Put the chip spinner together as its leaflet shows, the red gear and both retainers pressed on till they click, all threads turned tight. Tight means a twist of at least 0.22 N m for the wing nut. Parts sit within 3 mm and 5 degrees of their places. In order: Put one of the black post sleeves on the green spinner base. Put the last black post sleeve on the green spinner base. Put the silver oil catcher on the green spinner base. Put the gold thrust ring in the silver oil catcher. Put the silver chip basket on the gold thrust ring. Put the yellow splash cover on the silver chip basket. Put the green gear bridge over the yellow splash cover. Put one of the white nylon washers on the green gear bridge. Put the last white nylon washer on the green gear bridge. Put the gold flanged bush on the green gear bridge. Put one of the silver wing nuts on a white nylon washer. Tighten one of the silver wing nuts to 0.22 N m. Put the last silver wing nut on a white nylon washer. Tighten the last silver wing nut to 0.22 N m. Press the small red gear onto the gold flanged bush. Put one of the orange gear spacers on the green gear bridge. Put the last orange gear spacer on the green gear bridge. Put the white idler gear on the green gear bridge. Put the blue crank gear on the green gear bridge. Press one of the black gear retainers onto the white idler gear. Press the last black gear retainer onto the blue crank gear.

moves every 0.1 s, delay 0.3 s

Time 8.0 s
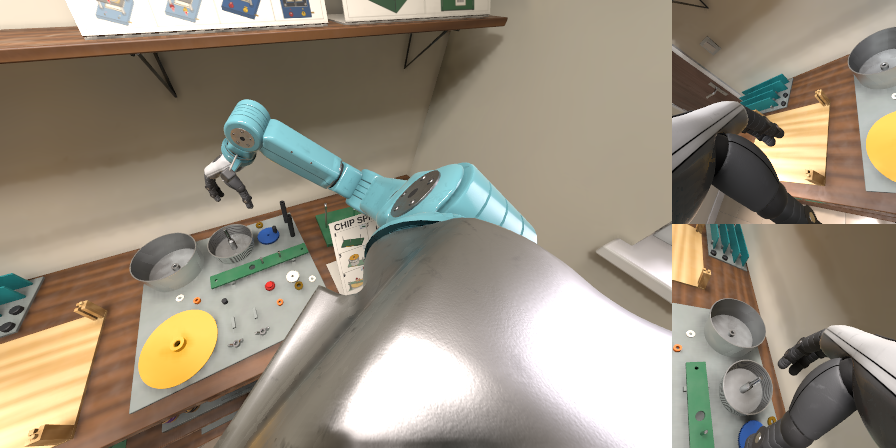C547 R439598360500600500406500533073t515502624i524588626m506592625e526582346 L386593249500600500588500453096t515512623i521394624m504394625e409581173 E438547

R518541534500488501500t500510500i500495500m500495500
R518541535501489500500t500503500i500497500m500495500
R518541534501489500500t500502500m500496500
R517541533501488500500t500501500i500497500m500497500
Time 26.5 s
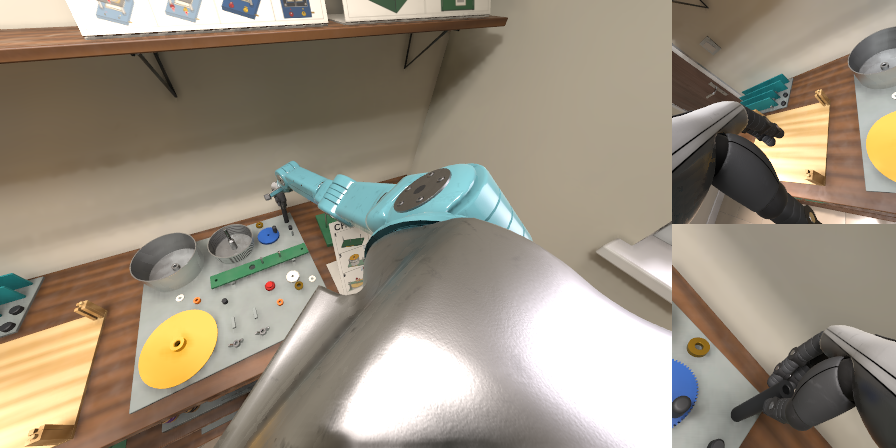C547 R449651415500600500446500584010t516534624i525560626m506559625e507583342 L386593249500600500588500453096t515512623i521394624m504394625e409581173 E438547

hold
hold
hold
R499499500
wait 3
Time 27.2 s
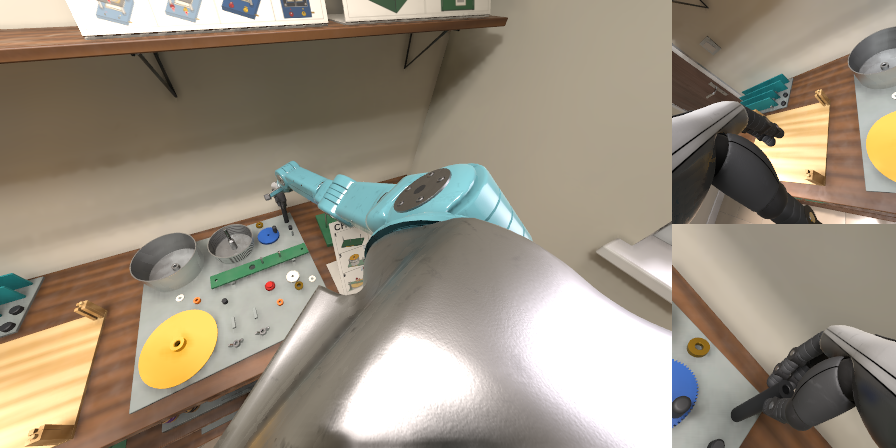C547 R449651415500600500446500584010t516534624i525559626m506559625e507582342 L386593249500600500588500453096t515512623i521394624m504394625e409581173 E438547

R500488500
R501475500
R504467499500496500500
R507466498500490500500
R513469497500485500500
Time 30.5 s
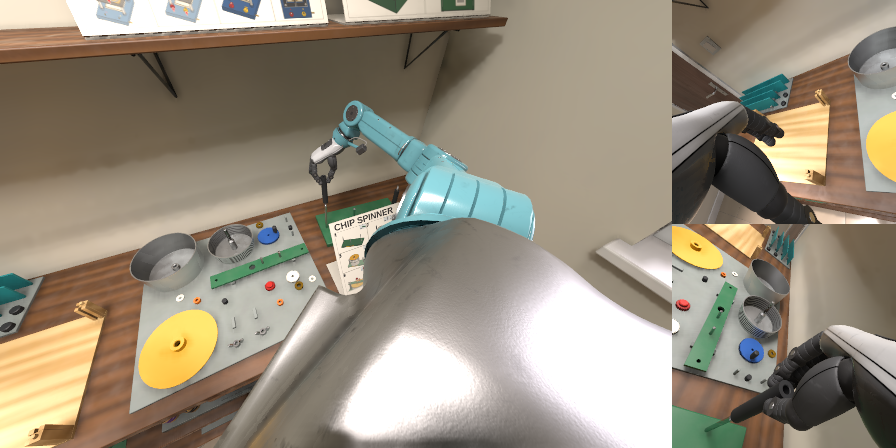C547 R493613404500600500400500496010t515534624i524559626m506559625e554569349 L386593249500600500588500453096t515512623i521394624m504394625e409581173 E438547

R500503500
hold
hold
R501509500
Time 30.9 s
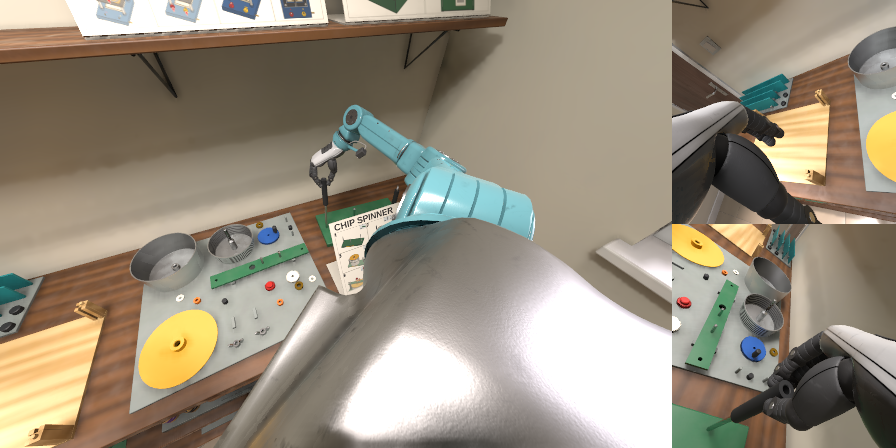C547 R492616404500600500400500496010t515534624i524559626m506559625e554570348 L386593249500600500588500453096t515512623i521394624m504394625e409581173 E438547

R502519501
R502524501
R501524500
R500531500
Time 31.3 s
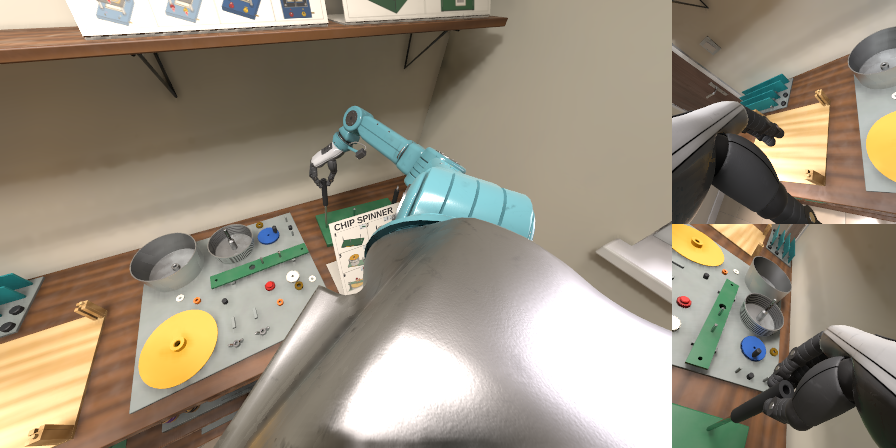C547 R493618404500600500400500496010t515534624i524559626m506559625e553572348 L386593249500600500588500453096t515512623i521394624m504394625e409581173 E438547

R500538500
R500538500
R500533500
R500526500
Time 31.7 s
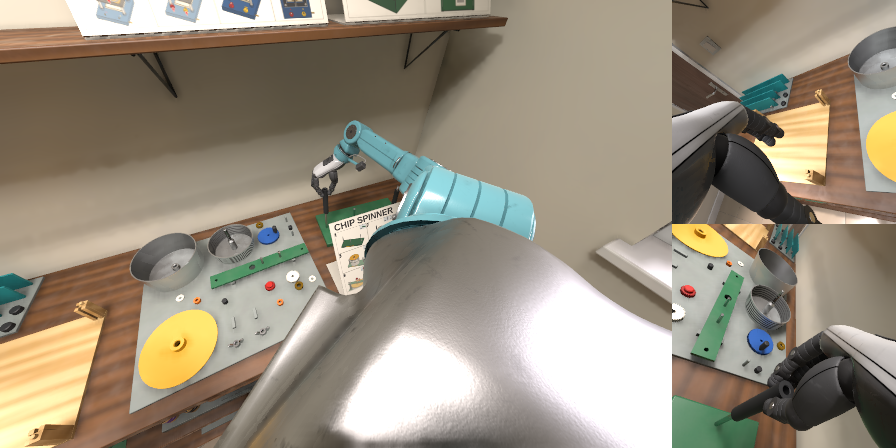C547 R493630404500600500400500496010t515534624i524559626m506559625e549577347 L386593249500600500588500453096t515512623i521394624m504394625e409581173 E438547

R500521500
R500516500
R500512500
R500508500
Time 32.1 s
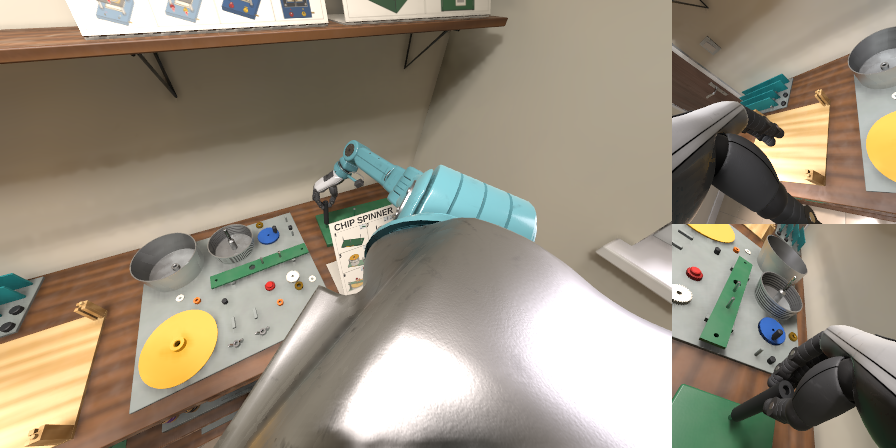C547 R493643404500600500400500496010t515534624i524559626m506559625e544581345 L386593249500600500588500453096t515512623i521394624m504394625e409581173 E438547

R500505500t500511497i498492498m500495498
Rt500504499i499497499m500498499
Rt500499500i500501500m500501500
Rt500499500m500502500
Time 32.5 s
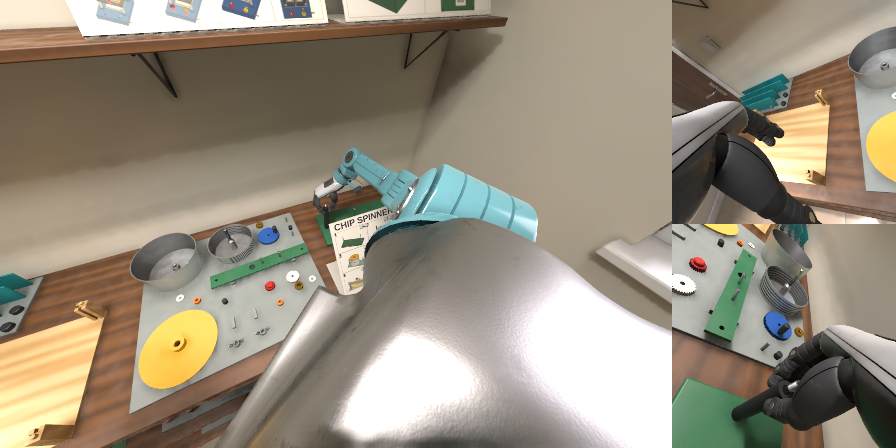C547 R493648404500600500400500496010t515534624i524559626m506559625e542582345 L386593249500600500588500453096t515512623i521394624m504394625e409581173 E438547

Rt500499500i500502500m500502500
Rt500498500i500503500m500503500
Ri500503500m500503500
Rt500498500
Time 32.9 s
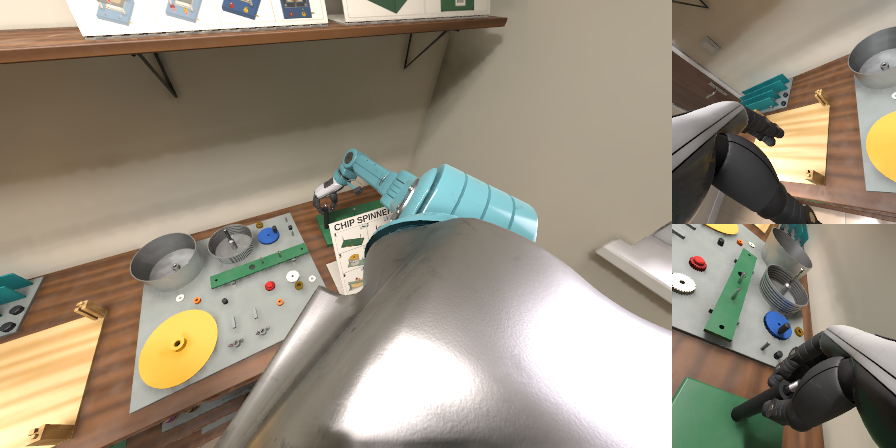C547 R493648404500600500400500496014t515532625i524561626m506561625e542582345 L386593249500600500588500453096t515512623i521394624m504394625e409581173 E438547

Rt500499500i500502500m500501500
Ri500501500
Ri499500500
hold
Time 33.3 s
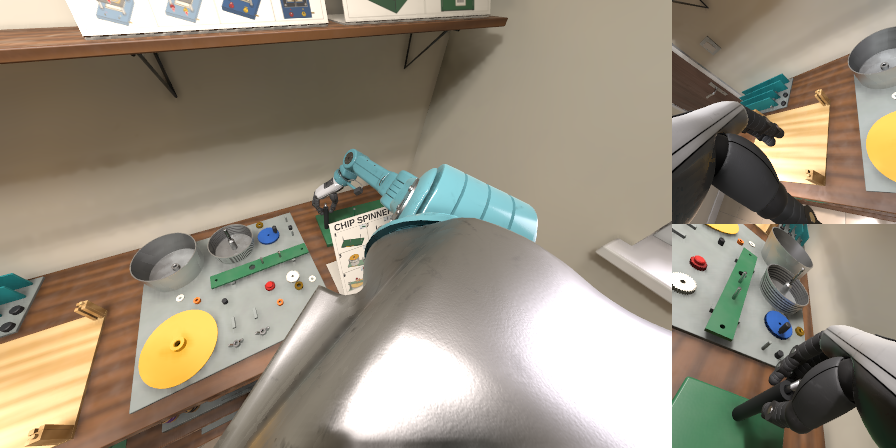C547 R493648404500600500400500496020t515530625i524564626m506564625e542582345 L386593249500600500588500453096t515512623i521394624m504394625e409581173 E438547

hold
R500488500
R499475500
R495463499500504500500
R489459495500508500500t500498500i500502500m500502500
R480457491500512500500t500493500i500507500m500507500e523487501
R472457489500514501500t500487500i500513500m500513500
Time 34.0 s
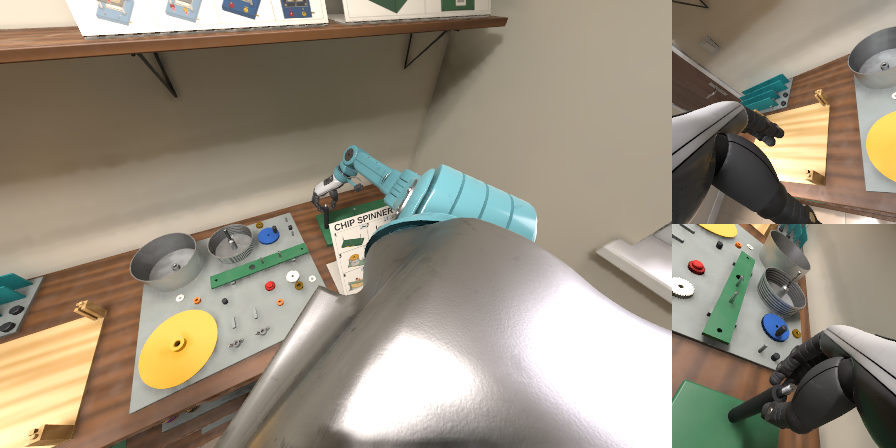C547 R493642404500600500400500496020t515530625i524564626m506564625e547580345 L386593249500600500588500453096t515512623i521394624m504394625e409581173 E438547

R468458487499515501500t500483500i500517500m500517500
R467459486499515501500t500485500i500514500m500514500
R468460484500514500500
R470459482500514500500
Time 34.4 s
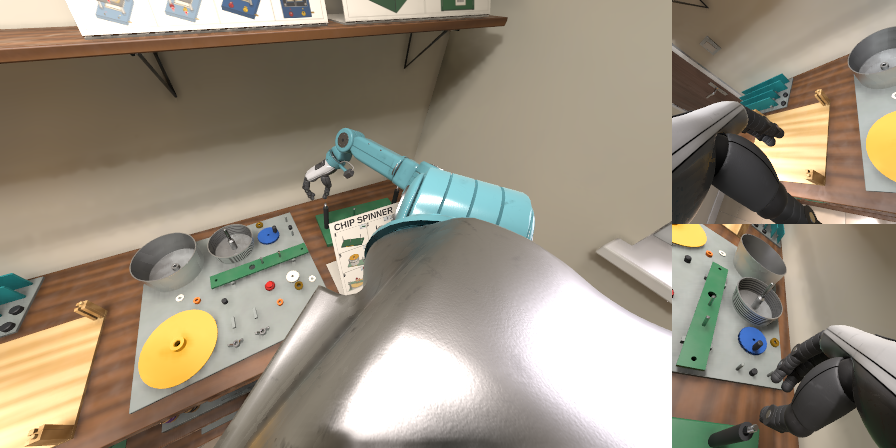C547 R484623400500600501401500514037t515521625i524573626m506573625e554574346 L386593249500600500588500453096t515512623i521394624m504394625e409581173 E438547

R475458478499515501500
R480458475499515501500
R485458471500515501500
R490459468500515500500
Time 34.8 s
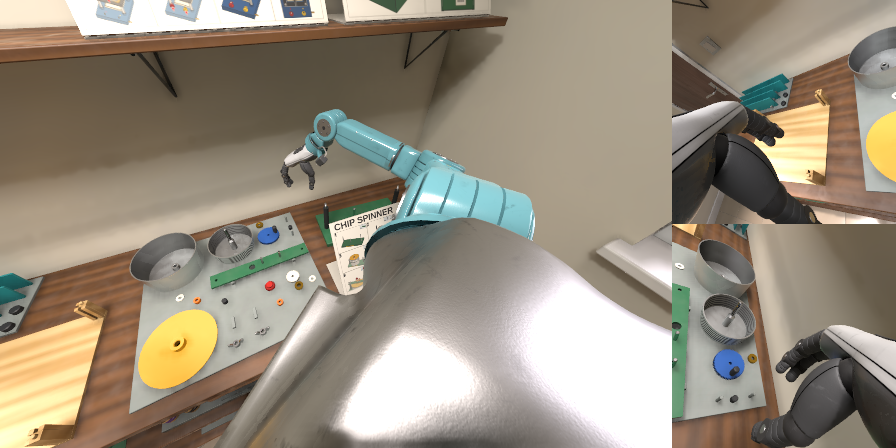C547 R471606393501600501406501534060t515509625i524584626m506584625e553569349 L386593249500600500588500453096t515512623i521394624m504394625e409581174 E438547

R493460465499515500500
R495461465499514500500
R497464468499513501500
R498468472500511500500
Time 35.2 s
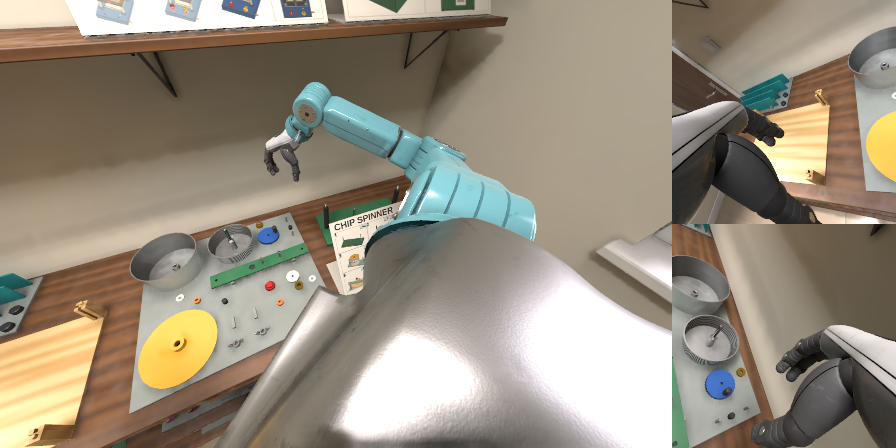C547 R465589381501600501416500553060t515509625i524584626m506584625e552563352 L386593249500600500588500453096t515512623i521394624m504394625e409581174 E438547

R498475477499507500500
R498481483
R499490490
hold
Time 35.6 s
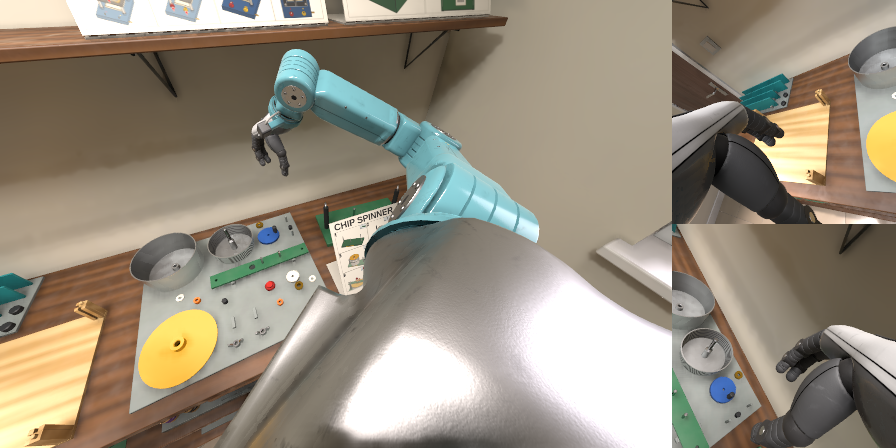C547 R464574368500600501426499567060t515509625i524584626m506584625e547558355 L386593249500600500588500453096t515512623i521394624m504394625e409581174 E438547

hold
hold
hold
hold
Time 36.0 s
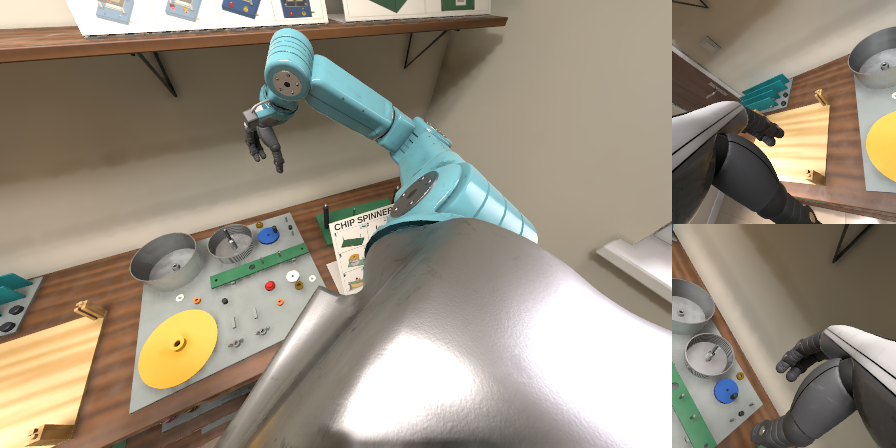C547 R464571364500600500427500568060t515509625i524584626m506584625e545558355 L386593249500600500588500453096t515512623i521394624m504394625e409581173 E438547

B500500498
B500501491
B500503482
B501504473
B501505464
B501505455
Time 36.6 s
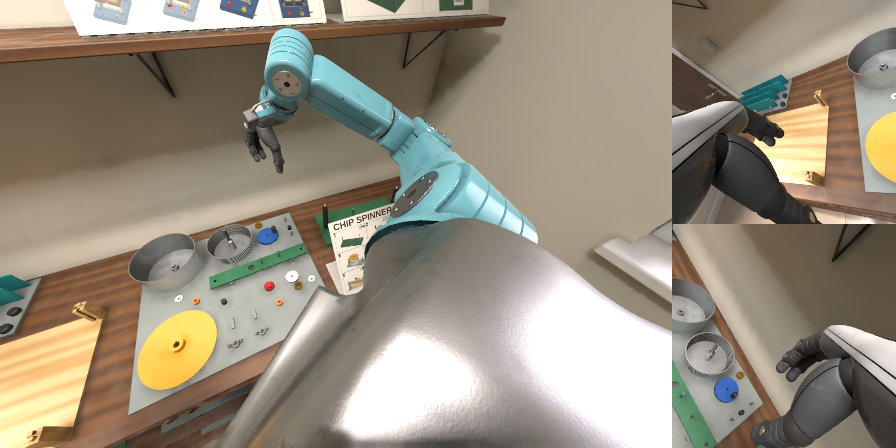C547 R464571364500600500427500568060t515509625i524584626m506584625e546558355 L386593249500600500588500453096t515512623i521394624m504394625e408581174 E438547

B502506447
B502507441
B502508435
B502509429
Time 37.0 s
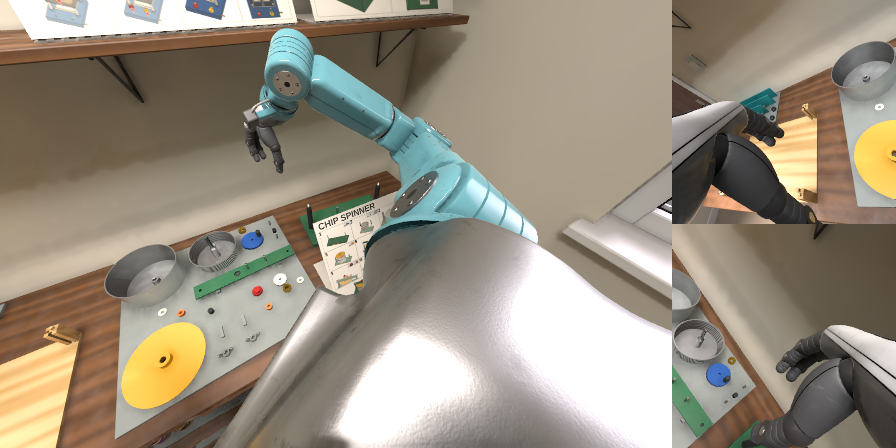C547 R464571364500600500427500568060t515509625i524584626m506584625e548558354 L386593249500600500588500453096t515512623i521394624m504394625e408581176 E438547

B502510425
B502510422
B503510421
B503510420
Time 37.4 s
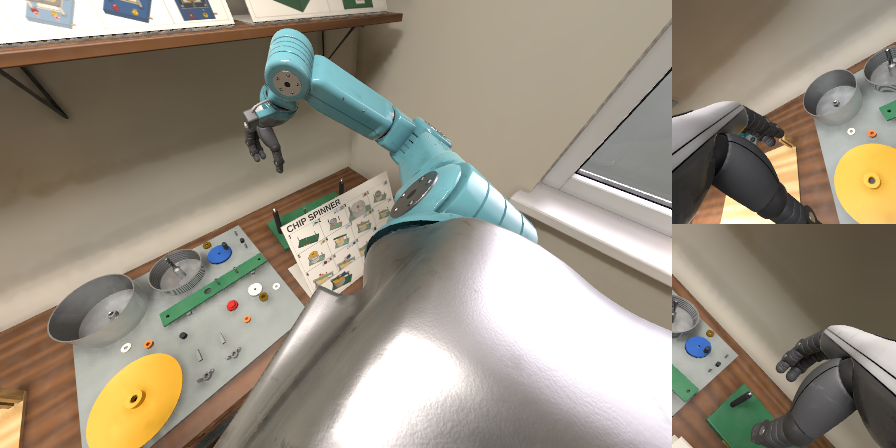C547 R464571364500600500427500568060t515509625i524584626m506584625e548558354 L386593249500600500588500453096t515512623i521394624m504394625e407581176 E438547

B503510420
B502509421
B502509423
B502509427
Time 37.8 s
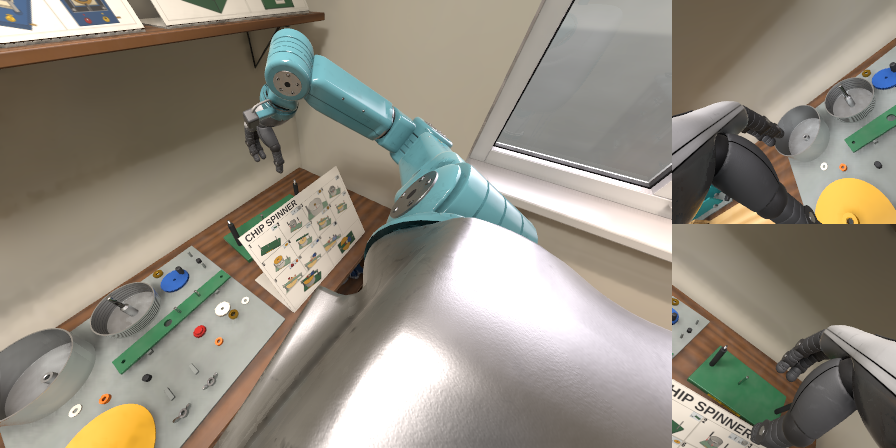C547 R464571364500600500427500568060t515509625i524584626m506584625e549558354 L386593249500600500588500453096t515512623i521394624m504394625e407581176 E438547

B502509432
B502508438
B502507444
B501506452
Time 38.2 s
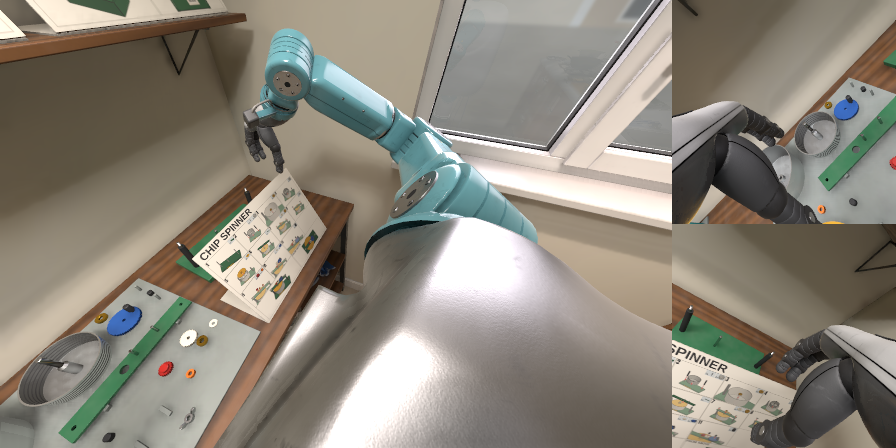C547 R463571364500600500427500568060t515509625i524584626m506584625e548558354 L386593249500600500588500453096t515512623i521394624m504394625e407581176 E438547

B501505460
B501504468
B501503477
B500501487
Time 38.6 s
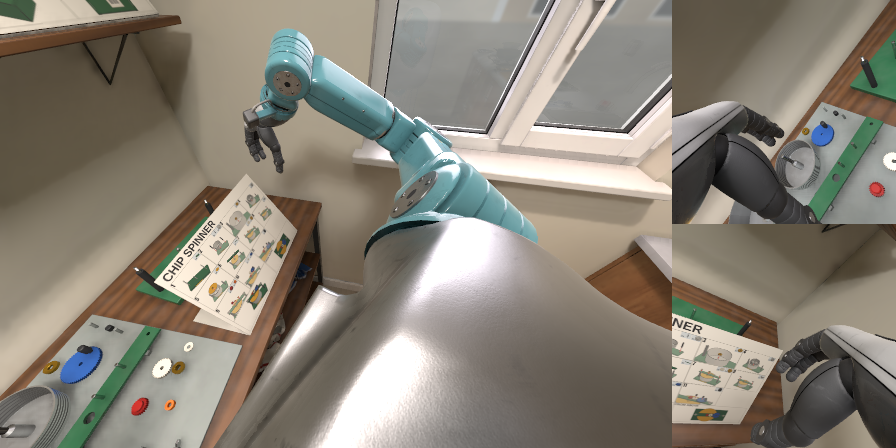C547 R464571364500600500427500568060t515509625i524584626m506584625e547558355 L386593249500600500588500453096t515512623i521394624m504394625e408581175 E438547

hold
hold
hold
hold
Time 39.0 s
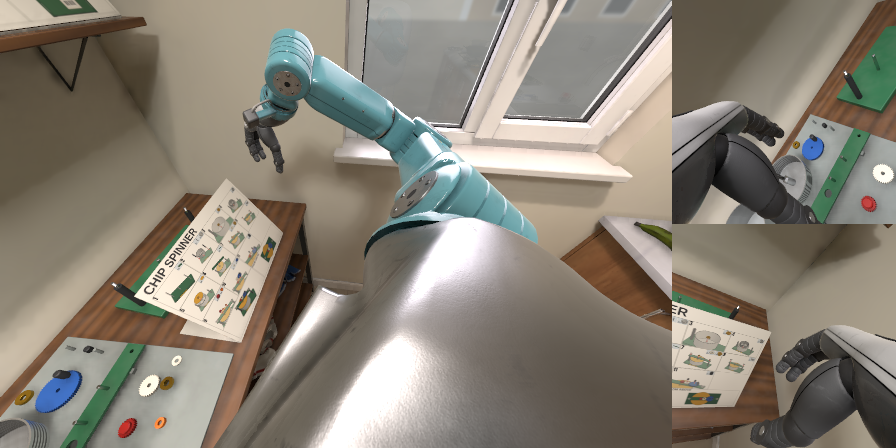C547 R464571364500600500427500568060t515509625i524584626m506584625e545558355 L386593249500600500588500453096t515512623i521394624m504394625e409581174 E438547

R500501500 L500501500
R500505500e500504500 L500505500e502508502
R500511500e501509501 L500511500e503517504
R500518500e501515501 L500518500e502525505
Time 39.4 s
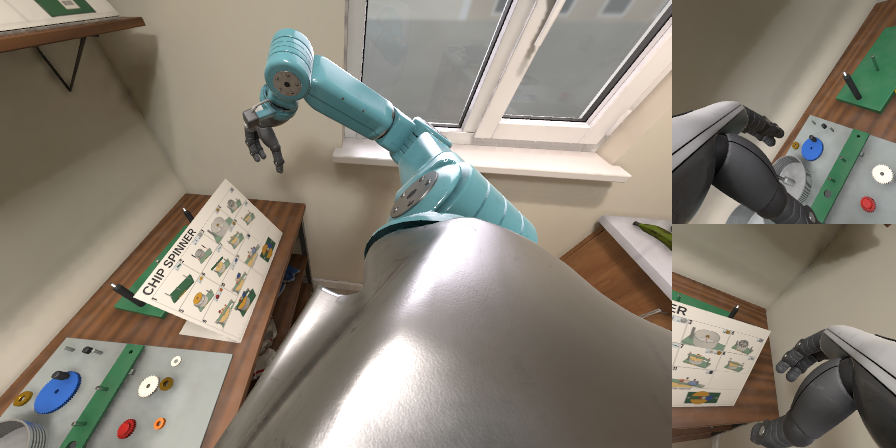C547 R464571364500600500427500568060t515509625i524584626m506584625e545558355 L386593249500600500588500453096t515512623i521394624m504394625e409581174 E438547

R500523500e502519501 L500523501e502529505
R500528501e503521500 L500528501e504532504
R500527501e503520500 L500527500e504530503
R500524500e502519501 L500525500e502527502
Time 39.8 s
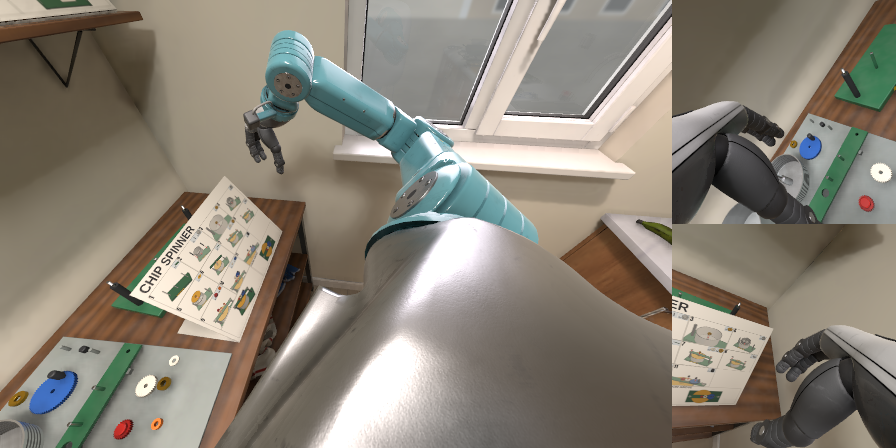C547 R464571364500600500427500568060t515509625i524584626m506584625e546559355 L387593248500600500588500453096t515512623i521394624m504394625e411585175 E438547

R500522500e501518501 L499522500e500525503
R499522500e500519501 L499521500e500526504
R500521500e500519501 L500521500e500526504
R500520500e501518501 L501521500e500526504
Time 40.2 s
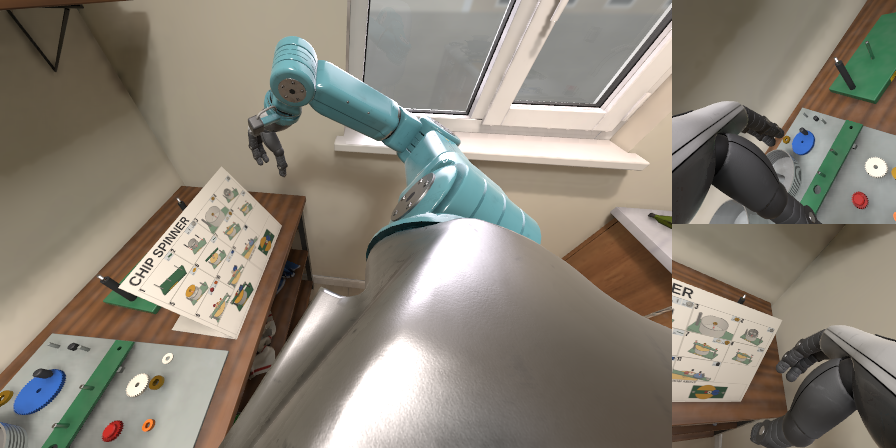C547 R465573363500600500427500568060t515509625i524584626m506584625e549558355 L388595248500600500588500453096t515512623i521394624m504394625e413587175 E438547

R500522500e501518501 L500522500e500526503
R500522500e501518501 L500522500e500526503
R500521500e501517501 L500521500e499525504
R500521500e502517501 L500521500e500526505
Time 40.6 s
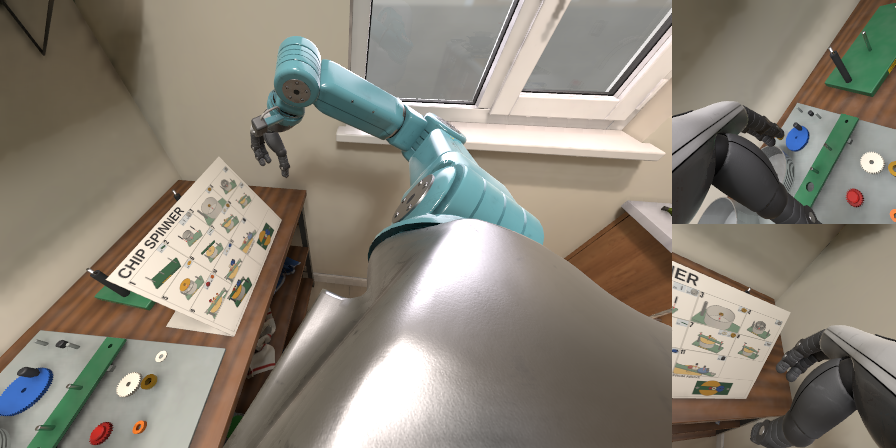C547 R467573362500600500427500568060t515509625i524584626m506584625e551556354 L390594247500600500588500453096t515512623i521394624m504394625e415589175 E438547

R501519500e501517501 L500519500e500526506
R501514500e500514502 L500514500e498524508
R501507500 L500507500e499516508
Le500507505
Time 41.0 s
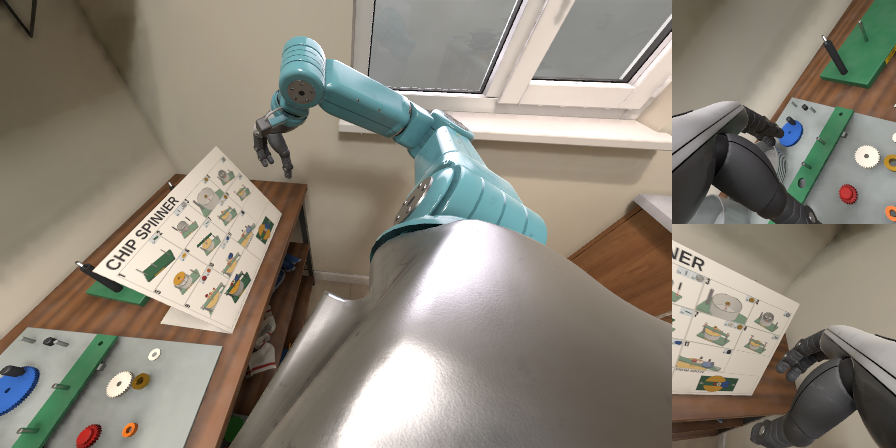C547 R469573361500600500427500568060t515509625i524584626m506584625e554555354 L392595246500600500588500453096t515512623i521394624m504394625e417591176 E438547

hold
L501500499
R499501500
hold
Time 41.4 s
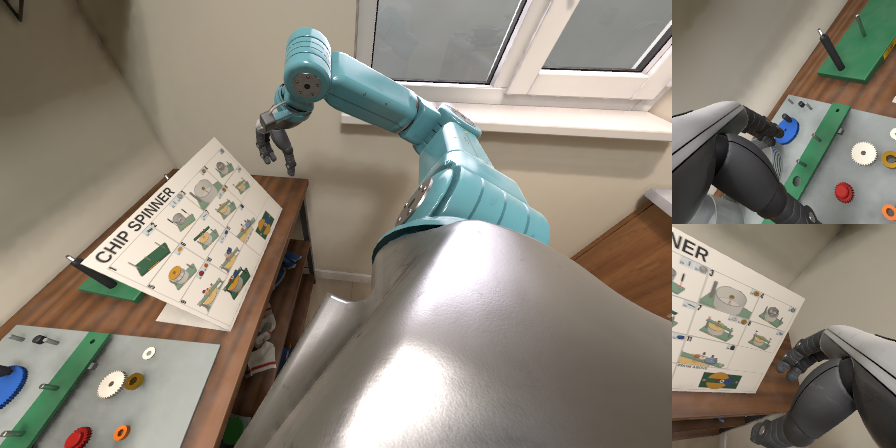C547 R471570361500600500427500568060t515509625i524584626m506584625e555552354 L393592245500600500588500453096t515512623i521394624m504394625e418590178 E438547

E502500
E513499
E534497
E560495
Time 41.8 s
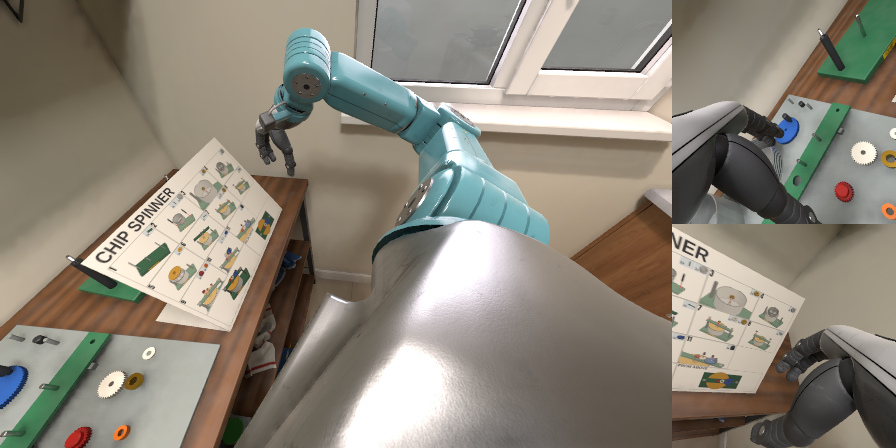C547 R470570361500600500427500568060t515509625i524584626m506584625e555552354 L393592245500600500588500453096t515512623i521394624m504394625e418590178 E438547

E588493
E613491
E635489
E652488
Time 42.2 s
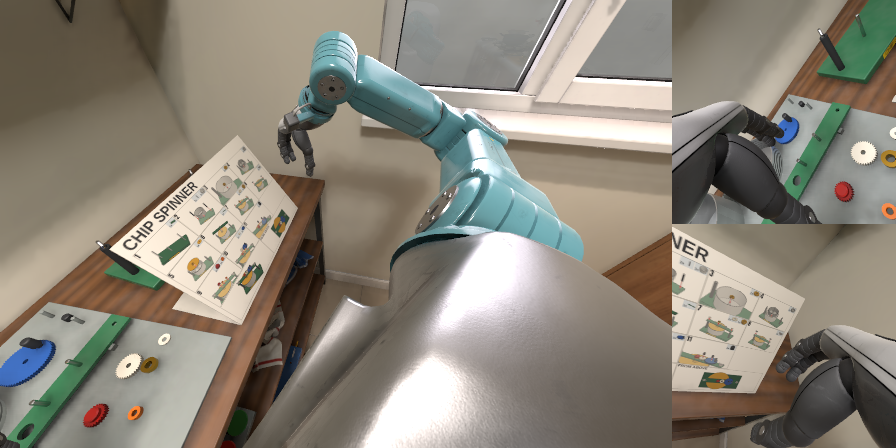C546 R492571364500600500439500579060t515509625i524584626m506584625e574552343 L397592263500600500579500439096t515512623i521394624m504394625e410591192 E447547

E664487
E670486
E671486
E666486
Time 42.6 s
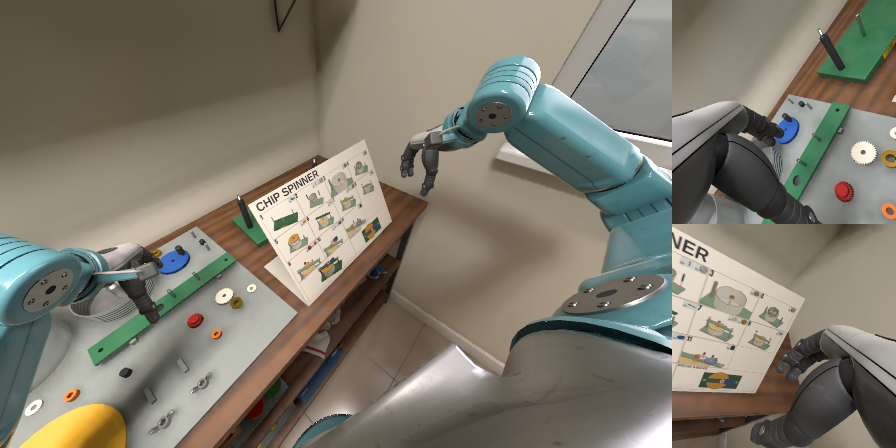C544 R569572346500600500493500600060t515509625i524584626m506584625e625553284 L433593315500600500532500405096t515512623i521394624m504394625e405592249 E481544

E656487
E640489
E619490
E594492
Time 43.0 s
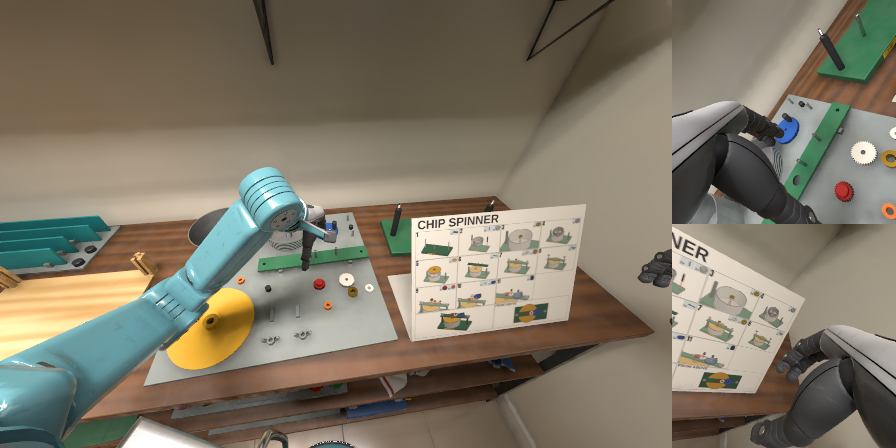C540 R630573270500600500562500578060t515509625i524584626m506584625e630554186 L509595339500600500460500408096t515512623i521394624m504394625e444593309 E524540

E566495
hold
hold
hold
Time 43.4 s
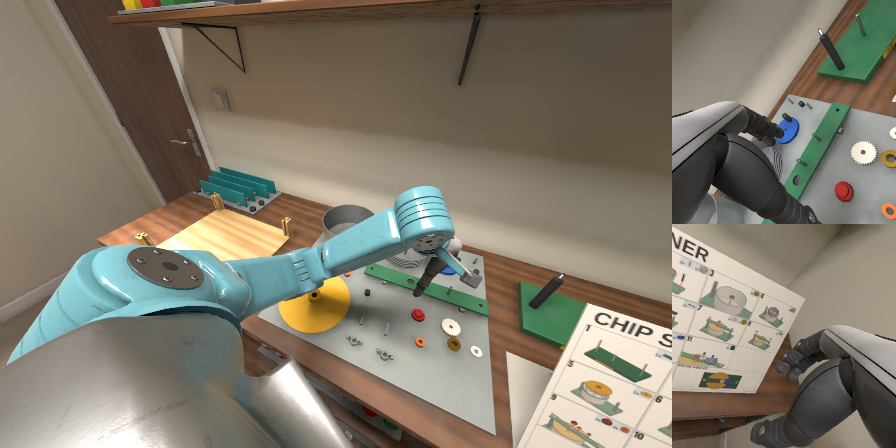C538 R635574202500600500593500538060t515509625i524584626m506584625e593555129 L562596321500600500420500440096t515512623i521394624m504394625e491594327 E553538

hold
hold
hold
hold
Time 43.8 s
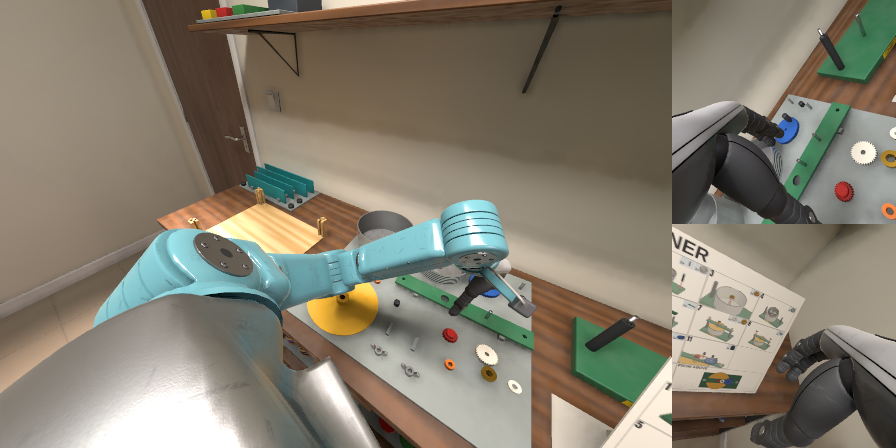C537 R632574191500600500596500529060t515509625i524584626m506584625e584555121 L570596315500600500415500447096t515512623i522395624m505394625e499594327 E558538

hold
hold
Li501500500m501500500
Li502500500m502500500
hold
Li502500500
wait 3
L497502513500499500500t500497501i500506501m500503500
L493504527t500492501i500512501m500509500
L489507539500498500500t500489501i500514501m500512500
L486508546500497500500t500489500i500512500m500512500
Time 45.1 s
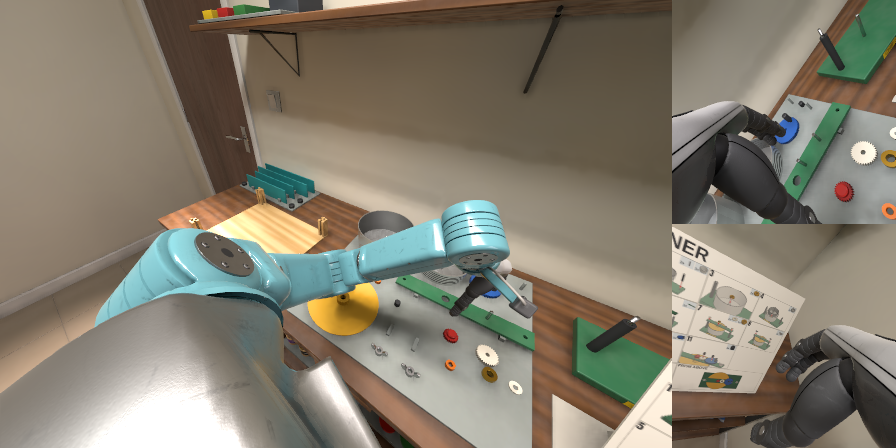C537 R632574191500600500596500529060t515509625i524584626m506584625e584555121 L570596317500600500415500447096t515512623i524396625m506394625e498594328 E558538

L485508552500496500500t500489500i500511500m500512500
L485508554500496500500t500488500i500511500m500512500
L485508555500497500500t500487500i500511500m500512500
L484508555500497500500t500488500i500504500m500511500
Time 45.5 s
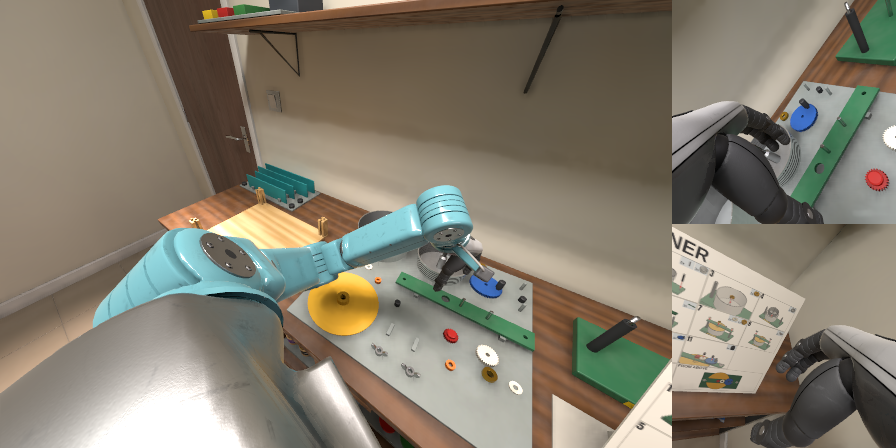C537 R632574191500600500596500529060t515509625i524584626m506584625e584555121 L565599335500600500418500443073t515499624i524412626m506408625e487593334 E558538

L484509555501496500500t500496500i500504500m500505500
L485509555501496500500t500497500m500504500
L485508555500497499500t500501500i500501500m501500500
L485508555500497499500t500491499i500505499m500505499
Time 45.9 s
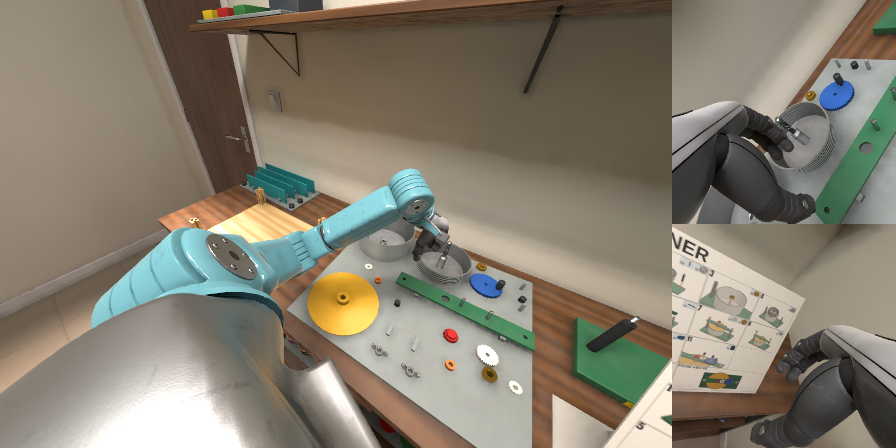C537 R632574191500600500596500529060t515509625i524584626m506584625e584556121 L558602358499600499420499439049t515485624i524421626m506422625e476590339 E558538

L484509554501496500500t500499500i500501500m500501500
L485510553501496500500t500493499i500504499m500504499
L486511549501497500500t500502500i500498500m500499500
L488512544501497500500i500499500
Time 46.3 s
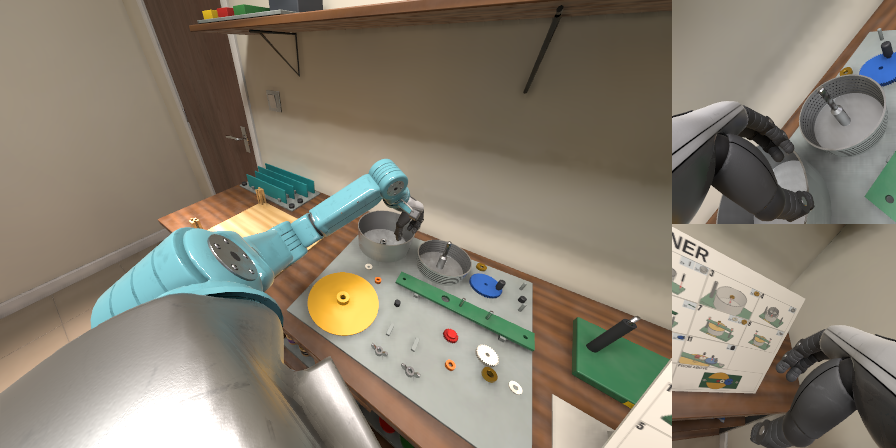C537 R632574191500600500596500529060t515509625i524584626m506584625e584555121 L552606381500600499423499436042t516481624i524425625m506425625e471586342 E558538

L490512535
L493512524
L497507512
hold
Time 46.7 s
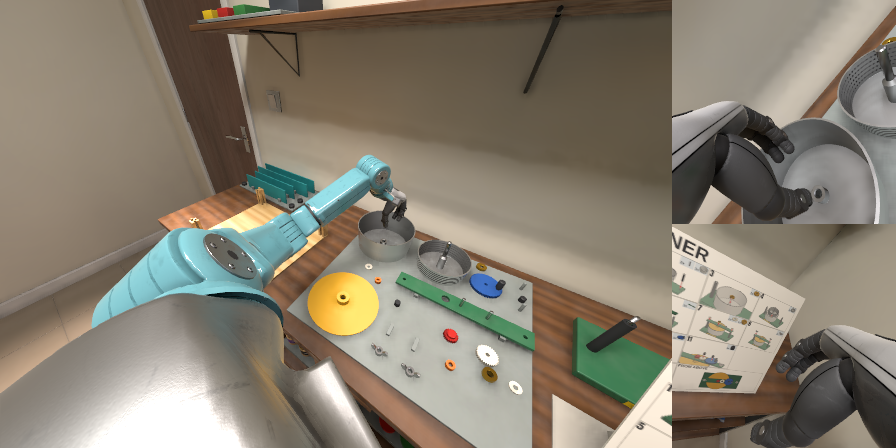C537 R632574191500600500596500529060t515509625i524584626m506584625e584555121 L547611400500600499426499433044t515482624i524424625m506424625e472583344 E558538

L500500500
hold
hold
L501511499
L501522499
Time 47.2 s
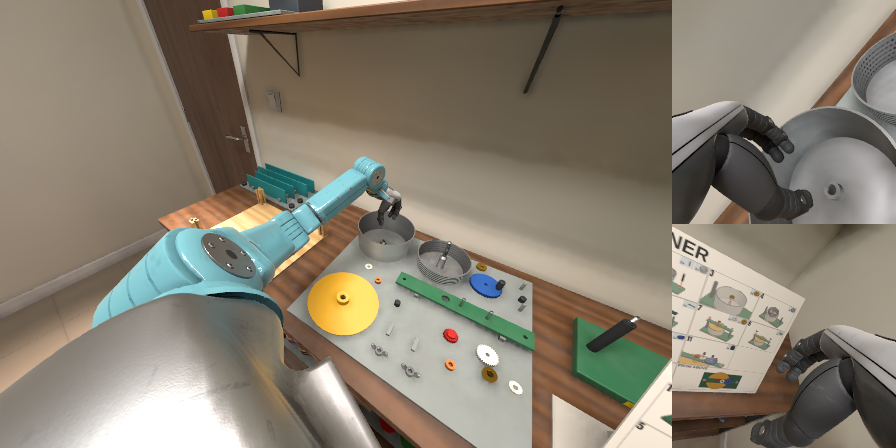C537 R632574191500600500596500529060t515509625i524584626m506584625e584555121 L546613403500600500426500433044t515483624i524424625m506424625e473582344 E558538

L501529499499500500500
L500528500
L500528499
L500528500
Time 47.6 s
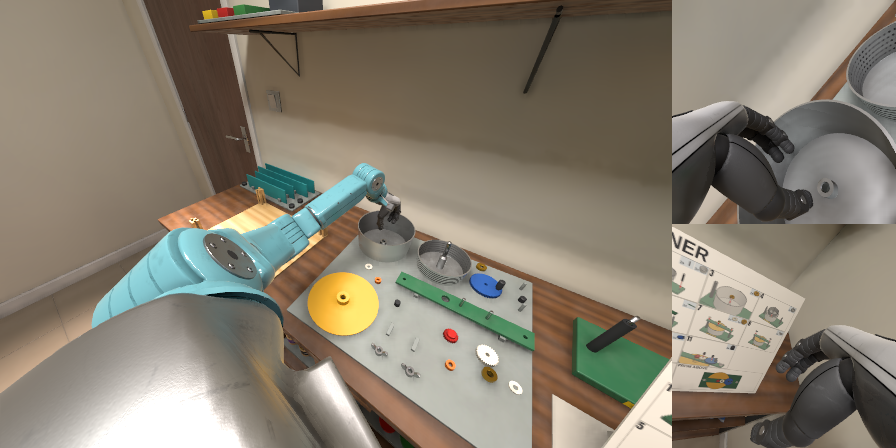C537 R632574191500600500596500529060t515509625i524584626m506584625e584555121 L546620403500600500426500433044t515483624i524424625m506424625e473585342 E558538

L500525500
L500521500
L500516500
L500512500
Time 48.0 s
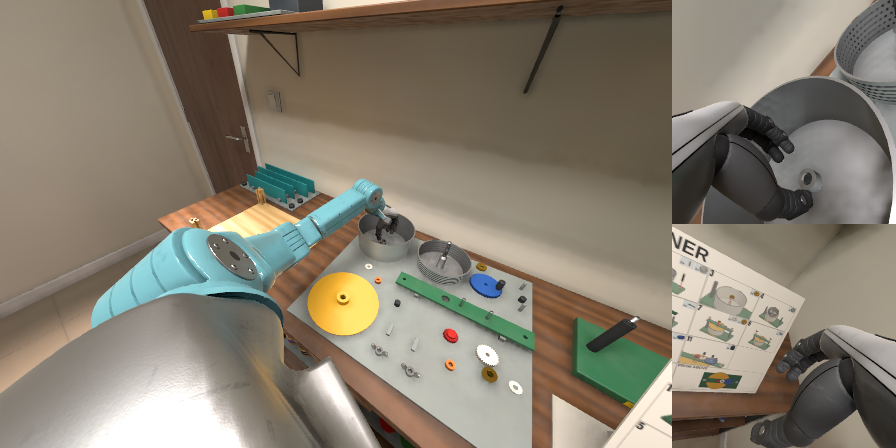C537 R632574191500600500596500529060t515509625i524584626m506584625e584555121 L546632403500600499426499433044t515483624i524424625m506424625e474588340 E558538

L500508499
L500506500
hold
hold
